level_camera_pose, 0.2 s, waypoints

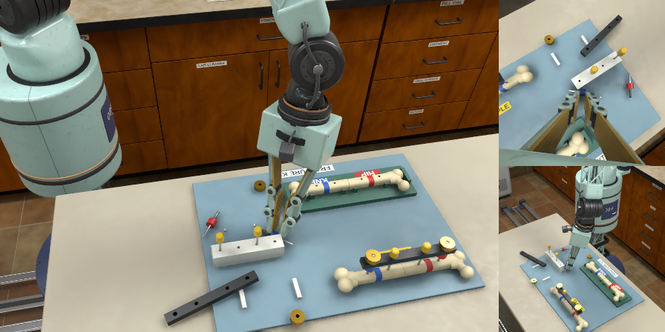R 66 735 573, -12 97 -21, -87 0 49, 13. Base. Camera 775, 1 71 70, 100 -1 0
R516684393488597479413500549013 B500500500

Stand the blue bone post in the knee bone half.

R518675393486597480418500558009 B501500500
